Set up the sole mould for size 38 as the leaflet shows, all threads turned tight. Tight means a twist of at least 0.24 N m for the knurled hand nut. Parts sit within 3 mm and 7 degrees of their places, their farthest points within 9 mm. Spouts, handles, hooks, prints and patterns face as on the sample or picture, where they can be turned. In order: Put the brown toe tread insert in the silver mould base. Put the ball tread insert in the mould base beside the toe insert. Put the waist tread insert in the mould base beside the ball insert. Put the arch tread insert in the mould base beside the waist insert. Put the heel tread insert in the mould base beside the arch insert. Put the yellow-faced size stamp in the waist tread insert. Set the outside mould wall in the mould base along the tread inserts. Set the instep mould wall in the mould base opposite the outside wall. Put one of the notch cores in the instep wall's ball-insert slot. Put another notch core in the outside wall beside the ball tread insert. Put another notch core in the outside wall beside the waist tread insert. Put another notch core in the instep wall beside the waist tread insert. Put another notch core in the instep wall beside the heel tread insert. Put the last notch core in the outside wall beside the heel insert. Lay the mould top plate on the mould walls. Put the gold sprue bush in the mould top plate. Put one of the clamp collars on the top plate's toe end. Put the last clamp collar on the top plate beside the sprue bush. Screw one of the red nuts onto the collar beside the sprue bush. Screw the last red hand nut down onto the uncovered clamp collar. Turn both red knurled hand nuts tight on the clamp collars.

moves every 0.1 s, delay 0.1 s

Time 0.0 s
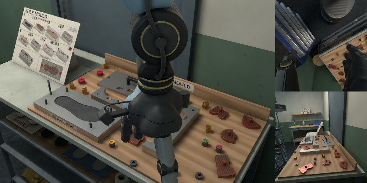C534 R508612348500600500468500595152t500408676i530590678m500590678r470590678e463435348

hold
B505500500
B518500500
B534500499
B543500499
B542500499
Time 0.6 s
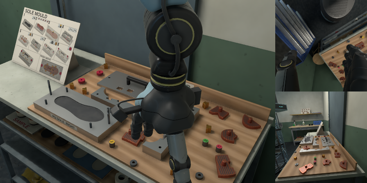C534 R516611350501600500468500595152t500408676i530590678m500590678r470590678e469435350

B531500500
hold
hold
hold
hold
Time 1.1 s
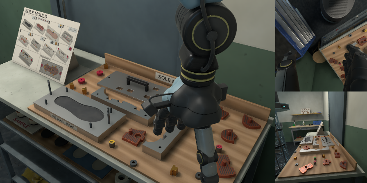C534 R526612354500600500468500595152t500408676i530590678m500590678r470590678e481435355

hold
hold
Ri500507497r500507497
Ri500517491r500517491
Ri500523487r500523487
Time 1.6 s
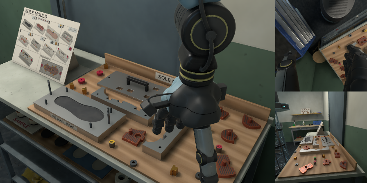C534 R526612354500600500468500595152t500408676i530592678m500590678r470592678e481435355

R500500500i500522486r500522486
Ri500516489r500516489
Ri500511492r500511492
Ri500507494r500507494
hold
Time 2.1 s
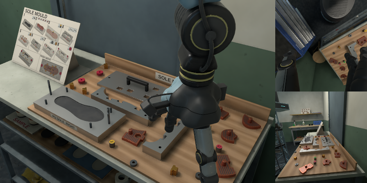C534 R526612354500600500468500595152t500407676i530621660m500590678r470621660e481435355

R501500502500501500500t500502500m500498500
R506500509500504500500t500506500m500495500
R514500518500508500500t500508500m500492500
R523500530500514500500t500510500m500491500
R530500540500519500500t500510499m500490499
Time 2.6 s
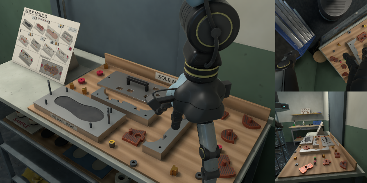C534 R530612358500600500476500597145t500414676i530624657m500583679r470624657e482436358

R534500547500522500500t500509499m500490499
R536501550499523500500t500507500m500490500
R537501551499523500500t500506500m500490500
R538500551500523500500t500506500m500489500
R537500551500523500500t500507500m500489500
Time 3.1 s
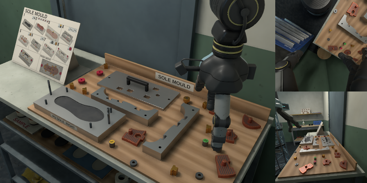C534 R548612383500600499515501599117t500426676i530624657m500567678r470624657e489442379

R537500549500523499500t500508500m500489500
R537501551500523499500t500508500m500489500e506521546
R537501551500523499500t500509500m500488500e506524545
R537501550500523499500t500509499m500488500e505526543
R537501549500524499500t500509499m500488500
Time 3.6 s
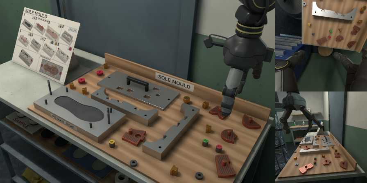C534 R565612407499600500551501586092t500436676i530624657m500551678r470624657e493452402

R537500549500524500500t500509500m500489500
R538500550500523500500t500509500m500489500
R538501551500523499500t500510500m500488500
R537501550500523499500t500511500m500495500
R536501548500523499500t500511500m500495500
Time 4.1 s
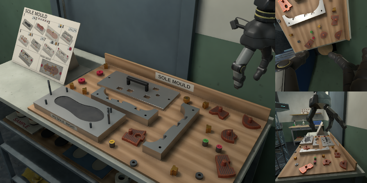C534 R586612435499600499584501554058t500450676i530624657m500532678r470624657e496470421

R535502546500522499500t500512500m500496500
R531504541501519499500t500512500
R529505536501517498500t500512500m500498500
R523506528501513498500t500503499i500499501m500494498r500499501
R516509520500510499500t500508497i500497503m500484495r500497503
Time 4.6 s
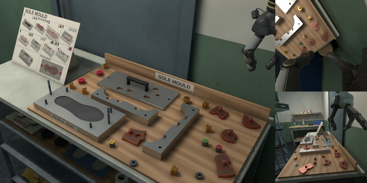C534 R602614457499600500598501521038t500467676i530624657m500527678r470624657e499495430

R509509511t500502500i500501500m500501500r500501500
R504505505501502499500t500502500i500501500m500501501r500501500
Rt500501502i500501499m500509503r500501499
Rt500501501
R500500499500500500500i500501499r500501499
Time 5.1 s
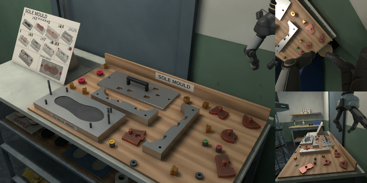C534 R605616461500600500599500514032t500470676i530623659m500525678r470623659e501507430

R500502500i500504496r500504496
R500506499e500507501
R500511500e499512501
R500518500e500519500
R500522500i500503497r500503497e500522500
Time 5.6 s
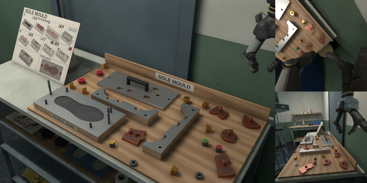C534 R605620461500600500599500514034t500470676i530622659m500527678r470622659e501509430

R500526499e500526500
R500530500i500503497r500503497e500529500
R500528500i500503497e500527500
R500524500e500524500
R500521499e500521500
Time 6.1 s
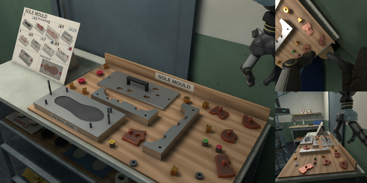C534 R605633461500600500599500514034t500470676i530621660m500527678r470621660e501523430

R499521499i500503497r500503497e500521500
R500521500e500521500
R500524500e500524500
R500523500i500503497r500503497e500524500
R500524500e500524500
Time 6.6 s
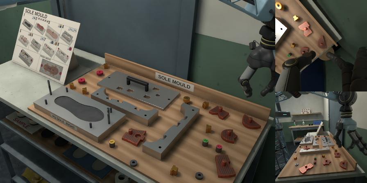C534 R605644461500600500599500514034t500470676i530620661m500527678r470620661e501534430

R500521500i500503497r500503497e500521500
R500520500i500503497r500503497e499520500
R500520499i500503497r500503497e500521500
R499523500i500503497r500503497e500523500
R500523500r500503497e500523500
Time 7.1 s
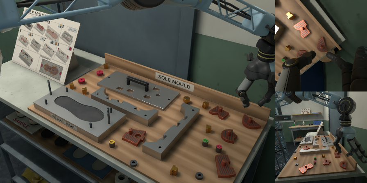C534 R605656461500600500599500514034t500470676i530617664m500527678r470617663e501546430

R500520500i500505496e500521500
R500514500i500506495r500505496e499516501
R500508500i500505496r500506495
R500502500i500505496r500505496
Ri500505496r500505496
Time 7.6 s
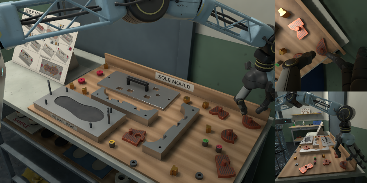C534 R605664461500600500599500514034t500470676i530619662m500527678r470618663e501555431

Ri500505496r500505496
Rr500505496
hold
R500501500t500503500m500497500
R502503499t500503499m500495499r500501499
R503505498t500501500m500499500
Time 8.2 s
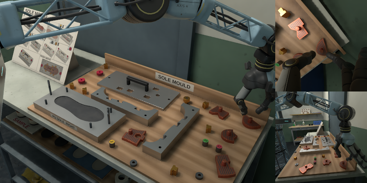C534 R605664461500600500599500514034t500470676i530623659m500527678r470623658e501555431

R503509498t500501500m500499500r500502498
R502512499t500505499i500500499m500492498r500500499
R501516499t500501500i500502498m500499500r500502498
R500515499i500504496r500505496
R500513499i500505496m500504501r500503497
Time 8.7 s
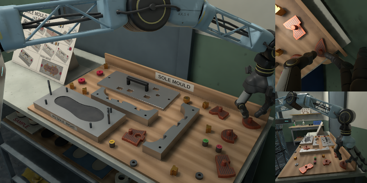C534 R606668461500600500599500514023t500474675i530621660m500521677r470620661e502561429

R500508500i500505496r500503497
R500504500i500503497
Ri500500499
Ri500501499
Ri500504497
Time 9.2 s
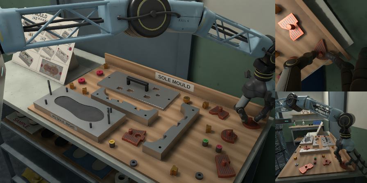C534 R606673461500600500599500514027t500474675i530623659m500524678r470624657e502564429

Rt500502500i500503497m500498500
Rt500504500m500495500
hold
Rt500504500m500495500
Rt500504500m500495500
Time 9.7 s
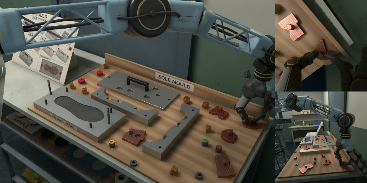C534 R606673461500600500599500514020t500477675i530624657m500520678r470624657e502564429

Rt500504500m500495500
Rt500504500m500495500
Rt500499500m500495500
Rt500502500m500497499
Rt500511496i500496504m500484493r500496504
Rt500520491i500493506m500472485r500493506
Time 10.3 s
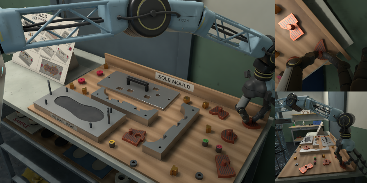C534 R606673461500600500599500514011t500480676i530624657m500514678r470624657e502564429

Rt500523489i500493506m500467481r500493506
Ri500492506r500492506
R500496500i500492506m500467482r500492506
R500487500i500492506r500492506
R497476500500499500500i500492505r500492505
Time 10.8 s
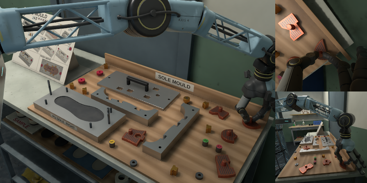C534 R606673461500600500599500514008t500482675i530613667m500513677r470613667e502564429

R489464500500496500500i500492505r500492505e489453512
R479460500500492500500i500493504r500494504e484439516
R469466501500489500500i500493504r500494504e480436517
R461475500500487500500
R454484500500484501500i500496502r500499500
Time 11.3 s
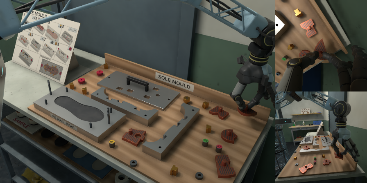C534 R597657461501600501597499526008t500482675i530602673m500513677r470603673e497540434

R449487500499482501500
R444490500499480501500i500497501r500501499
R440491501499478501500i500497501r500497501
R436491500500477501500
R435492500500477501500i500497501r500496502
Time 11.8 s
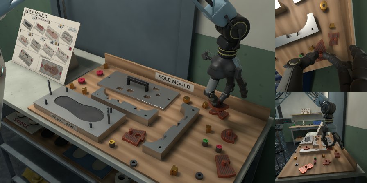C534 R569652461501600500582499557007t500482675i530597676m500513677r470600674e484511438

R435492500500477501500r500496502e472459498
R435492500499477501500e472463498
R436492499499477501500e473465495
R436492500499477501500
R436492499500477501500
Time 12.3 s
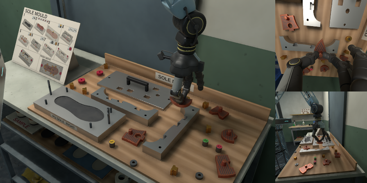C534 R536648461501600500552499586007t500482675i530594676m500513677r470596676e469490435

R435492500500477501500
R436492500500477501500
R436492500499477501500
R436492500499477501500
R436492500500477501500
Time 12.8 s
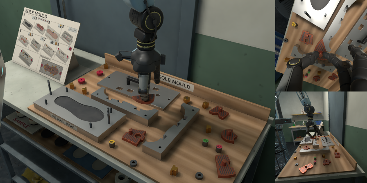C534 R503645461501600500513500599007t500482675i530594676m500513677r470596676e456475431

R436493500500477501500
R437495499500477501500
R439501500499478501500
R445513499499481501500
R455526500500484501500
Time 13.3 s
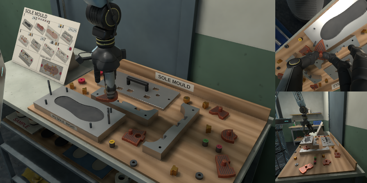C534 R471643461501600500472500596007t500482675i530594676m500513677r470596676e443466430

R469536500500489501500
R482538500500493500500
R491533499500497500500
R496522500
R500510499
